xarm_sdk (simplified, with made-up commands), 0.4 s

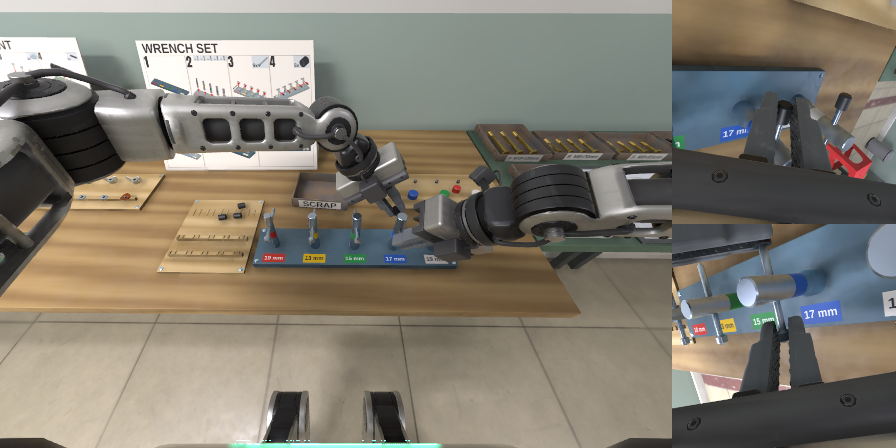R 368 -118 80, 33 50 -80, -1 -84 -53, 9. L 445 -113 87, 2 -58 -82, -1 -82 58, 12. Base. Head 0 50. Camera 117 0 427, 64 0 -77, 0 -100 0
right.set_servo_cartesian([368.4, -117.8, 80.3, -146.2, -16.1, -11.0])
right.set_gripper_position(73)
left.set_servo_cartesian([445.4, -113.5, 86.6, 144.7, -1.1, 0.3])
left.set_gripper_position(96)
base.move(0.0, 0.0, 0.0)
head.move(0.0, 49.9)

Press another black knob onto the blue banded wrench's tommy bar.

right.set_servo_cartesian([366.8, -118.9, 80.9, -146.0, -17.0, -11.6])
right.set_gripper_position(3)
left.set_servo_cartesian([449.0, -115.2, 85.1, 144.8, 0.0, -0.4])
left.set_gripper_position(3)
